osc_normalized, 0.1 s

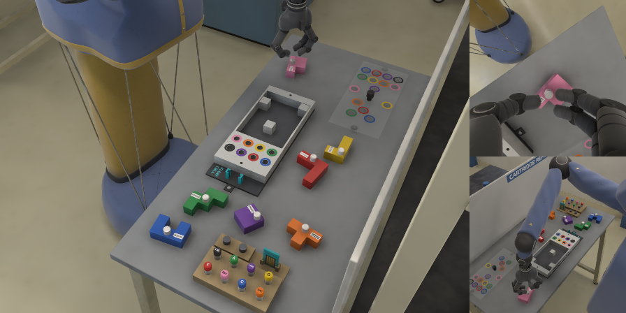R 458 286 920, 1 3 -100, 43 90 3, 21, tips 0 -22 159, 15 21 160, -15 21 160. Base. Camera 1201 -902 1916, -43 52 -74, 76 65 1

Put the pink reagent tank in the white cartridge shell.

[0.005, -0.002, -0.043, 0.000, 0.000, 0.000, 0.73, 0.000, 0.000, 0.000, 0.000, 0.000, 0.000, 0.000, 0.000, 0.000, 0.000, 0.000, 0.000]
